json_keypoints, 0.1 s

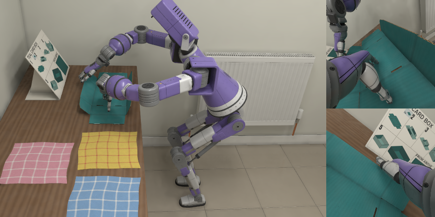R 665 -136 35, 0 0 -100, 100 0 0, 0, tips 64 95 80, 22 81 105, 5 84 111, -13 79 106. L 550 62 12, 1 -1 -100, 0 100 -1, 74, tips 15 14 122, 15 -107 123, 6 -43 74, -10 -40 66. Base. Camera 466 1730 1051, -11 -84 -54, -99 9 6
{"right": {"points": [664.7, -136.4, 155.2, 654.9, -135.8, 35.2, 674.9, -135.8, 35.2], "thumb": [63.9, 95.3, 79.7], "index": [22.5, 81.3, 105.0], "middle": [4.5, 84.1, 111.2], "ring": [-13.5, 79.1, 106.0]}, "left": {"points": [549.2, 63.0, 132.1, 550.6, 109.4, 11.8, 550.1, 15.2, 12.3], "thumb": [15.0, 14.2, 122.2], "index": [15.1, -106.8, 123.3], "middle": [6.3, -43.3, 74.0], "ring": [-9.9, -40.4, 65.7]}, "base": [0.0, 0.0, 0.000]}

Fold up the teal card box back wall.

{"right": {"points": [654.0, -132.3, 165.2, 644.2, -131.8, 45.2, 664.2, -131.7, 45.2], "thumb": [64.8, 94.9, 80.0], "index": [23.5, 79.1, 104.0], "middle": [4.5, 84.3, 111.2], "ring": [-13.6, 78.2, 105.8]}, "left": {"points": [549.2, 63.1, 120.2, 549.8, 103.0, 0.4, 549.3, 24.0, 0.1], "thumb": [15.0, 9.2, 124.2], "index": [15.2, -105.3, 124.0], "middle": [6.4, -43.1, 73.8], "ring": [-10.0, -41.3, 64.9]}}
